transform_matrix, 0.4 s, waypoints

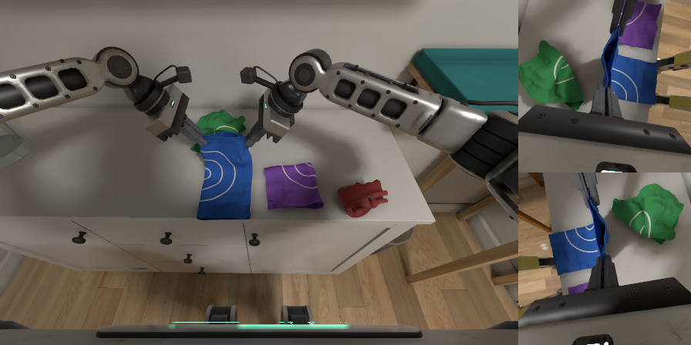R 478 21 913, 4 53 -85, 100 -2 3, 2. L 480 139 913, 2 -53 -85, -100 1 -3, 3. Base. Head 0 54. Camera 113 0 1286, 58 0 -81, 0 -100 0
right matrix: 0.006 0.999 0.036 0.478 0.849 -0.024 0.528 0.021 0.529 0.028 -0.848 0.913; gripper: 0.002
left matrix: -0.029 -0.999 0.022 0.480 -0.846 0.013 -0.533 0.139 0.532 -0.034 -0.846 0.913; gripper: 0.003
base: 0.000 0.000 0.000
head: 0.000 0.948

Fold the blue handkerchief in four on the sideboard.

right matrix: -0.057 0.989 0.139 0.444 0.849 -0.026 0.529 0.022 0.526 0.148 -0.837 0.923; gripper: 0.000
left matrix: -0.096 -0.987 0.126 0.447 -0.845 0.014 -0.535 0.140 0.526 -0.158 -0.836 0.923; gripper: 0.000
